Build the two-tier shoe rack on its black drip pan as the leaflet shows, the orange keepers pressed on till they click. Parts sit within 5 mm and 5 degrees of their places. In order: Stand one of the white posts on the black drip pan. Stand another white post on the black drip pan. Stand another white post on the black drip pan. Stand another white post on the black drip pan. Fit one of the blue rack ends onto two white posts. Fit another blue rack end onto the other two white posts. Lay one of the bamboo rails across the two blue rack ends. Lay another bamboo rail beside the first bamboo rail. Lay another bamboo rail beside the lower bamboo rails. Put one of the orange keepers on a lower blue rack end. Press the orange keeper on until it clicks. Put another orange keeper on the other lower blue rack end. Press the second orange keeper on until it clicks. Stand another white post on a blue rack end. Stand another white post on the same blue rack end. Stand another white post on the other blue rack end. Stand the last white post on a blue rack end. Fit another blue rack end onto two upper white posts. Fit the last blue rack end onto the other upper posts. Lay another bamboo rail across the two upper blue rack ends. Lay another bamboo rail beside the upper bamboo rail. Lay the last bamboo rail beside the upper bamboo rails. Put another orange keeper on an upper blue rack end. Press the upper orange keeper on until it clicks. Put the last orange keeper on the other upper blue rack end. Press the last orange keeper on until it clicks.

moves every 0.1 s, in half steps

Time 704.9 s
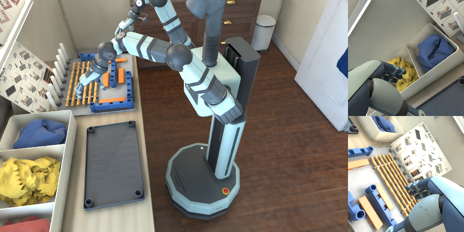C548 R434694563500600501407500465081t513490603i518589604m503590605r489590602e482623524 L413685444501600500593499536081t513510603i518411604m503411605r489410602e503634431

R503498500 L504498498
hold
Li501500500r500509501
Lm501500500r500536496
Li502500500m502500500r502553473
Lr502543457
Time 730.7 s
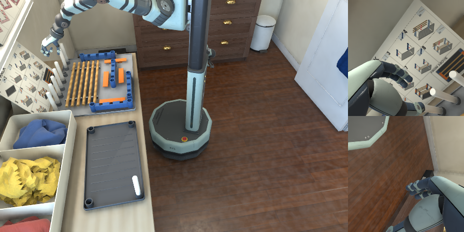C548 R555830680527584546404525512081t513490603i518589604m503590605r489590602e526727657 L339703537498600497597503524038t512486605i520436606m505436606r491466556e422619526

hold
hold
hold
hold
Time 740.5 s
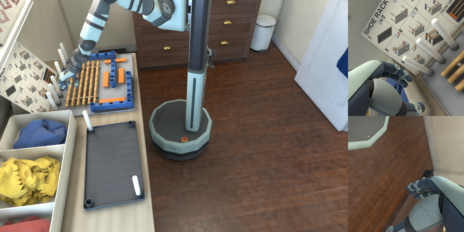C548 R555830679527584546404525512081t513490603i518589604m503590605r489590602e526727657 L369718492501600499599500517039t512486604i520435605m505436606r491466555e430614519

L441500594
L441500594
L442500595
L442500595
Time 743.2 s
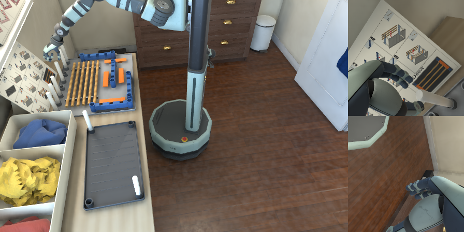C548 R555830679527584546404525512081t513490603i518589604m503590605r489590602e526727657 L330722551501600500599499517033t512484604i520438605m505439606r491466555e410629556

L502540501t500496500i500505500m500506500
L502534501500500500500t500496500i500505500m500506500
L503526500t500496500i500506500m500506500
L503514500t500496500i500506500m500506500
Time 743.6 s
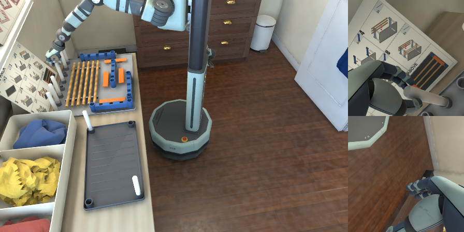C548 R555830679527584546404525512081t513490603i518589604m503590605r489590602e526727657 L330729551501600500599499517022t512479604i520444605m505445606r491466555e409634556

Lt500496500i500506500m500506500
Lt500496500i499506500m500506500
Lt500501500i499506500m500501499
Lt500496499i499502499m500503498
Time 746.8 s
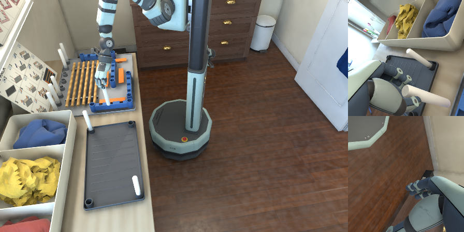C548 R555830679527584546404525512081t513490603i518589604m503590605r489590602e526727657 L412714488501600500526500597014t513476604i520450606m505451606r491464547e436602528

L591512430500464500500
L590514432500464500500e506514468
L588512435498466499500e500516474
L580510441498468499500e495518478
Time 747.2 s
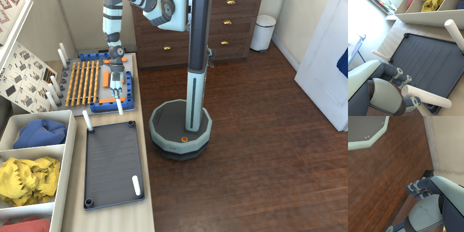C548 R555830679527584546404525512081t513490603i518589604m503590605r489590602e526727657 L433717472501600500497500600013t512476604i520450606m505451606r491464547e439604521

L563508456500474500500e490518487
L545506467500482500500e490514490
L523502485i499505498m500506498
L508498496t501489498
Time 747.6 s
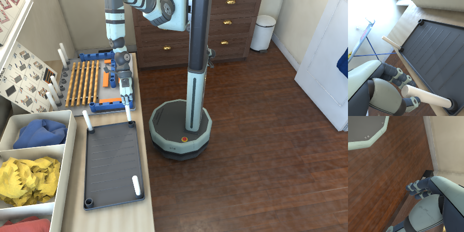C548 R555830679527584546404525512081t513490603i518589604m503590605r489590602e526727657 L442719464501600500483500599013t511476604i520450606m505451606r491464547e438607518

Lt501489497
Lm499506497
hold
hold
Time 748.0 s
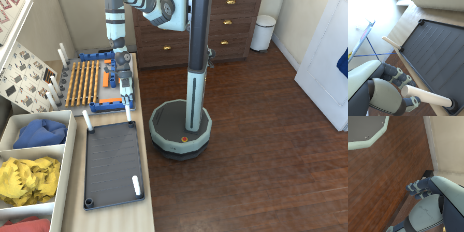C548 R555830679527584546404525512081t513490603i518589604m503590605r489590602e526727657 L442719465501600500483500599013t512476604i520450605m505451606r491464547e438607518

Li500506498
L499498504t501488497
Li499506498
hold
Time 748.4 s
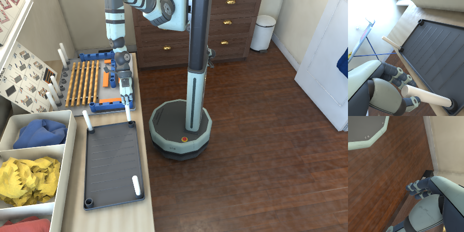C548 R555830679527584546404525512081t513490603i518589604m503590605r489590602e526727657 L442719465501600500483500599013t512476604i521450605m505451606r491464547e437607518

hold
L503506500498498499500
L503512500497498495500
L503512500
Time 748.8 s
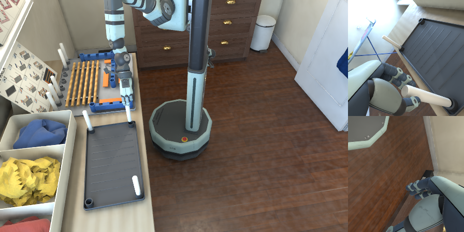C548 R555830679527584546404525512081t513490603i518589604m503590605r489590602e526727657 L443720465503600499483501598013t512476604i520450605m505451606r491464547e436608518

L500510500
L502520501
L502532501
L502536501
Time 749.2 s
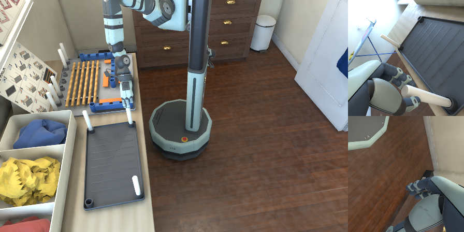C548 R555830679527584546404525512081t513490603i518589604m503590605r489590602e526727657 L443724464504600499483502598013t512476604i520450605m505451606r491464547e434613515

L500532503
L500520503
hold
hold
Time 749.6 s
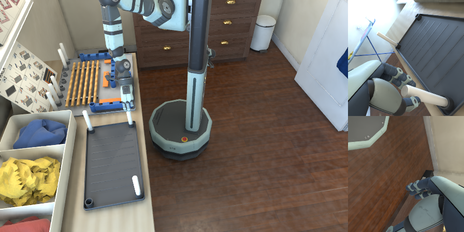C548 R555830679527584546404525512081t513490603i518589604m503590605r489590602e526727657 L443729464504600499483502598013t512476604i520450605m505451606r491464547e432616513

L500498503t501491498i499504499m500504498
L500496500t500497499i500501499m500502499
L500494500t500501500i500499500m500499500
L502490501
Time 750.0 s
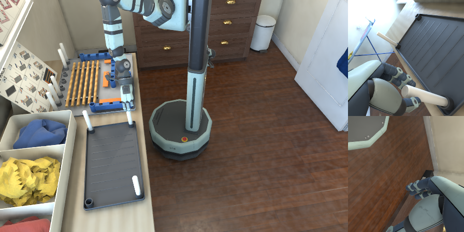C548 R555830679527584546404525512081t513490603i518589604m503590605r489590602e526727657 L442729464504600499483502598015t512477604i520449605m505450606r491464547e433616513

L502478501i500499500m500499500
L500464503t500501500i500499500m500499500
L496448507t500503500i500497500m500497500
L491442514500504500500t500506500i500492500m500492500r500501502
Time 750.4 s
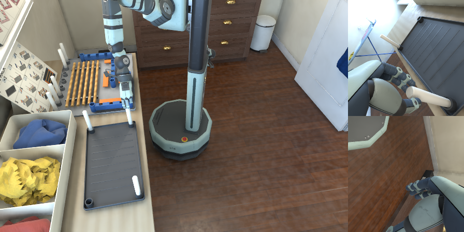C548 R555830679527584546404525512081t513490603i518589604m503590605r489590602e526727657 L442722465504600499483502598018t511479604i520447605m505448606r491464547e434611517

L473454530500510500500t501509500i500490500m500488499r500501504
L456474547500518500500i500490500m500490499r500501504
L438490565500524500500t501504500r500501505
L425498578500528500500t501500500r500501504
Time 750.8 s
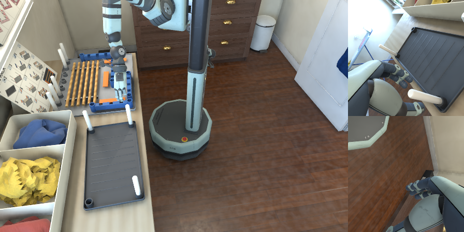C548 R555830679527584546404525512081t513490603i518589604m503590605r489590602e526727657 L433716473503600499494502600038t512487604i520436605m505436605r491465552e434605527

L420500584500530500500t500499500r500501504
L420500584500532500500
L423500584500532500500
L420500584502532501500
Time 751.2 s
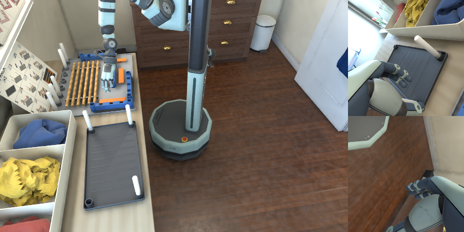C548 R555830679527584546404525512081t513490603i518589604m503590605r489590602e526727657 L419716488503600498514502599038t513486604i520435605m505436605r491466555e428604540

L421500583502530501500
L421500583502530501500
L421500583502532501500
L420500584502532501500
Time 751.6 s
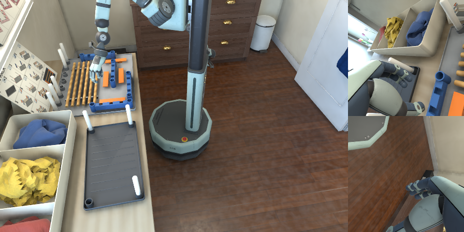C548 R555830679527584546404525512081t513490603i518589604m503590605r489590602e526727657 L402717505502600498535501594038t513486604i520435605m505436605r491466555e425605552

L421500583502532501500
L422500581500530500500
L422500581500530500500
L421502583502532501500
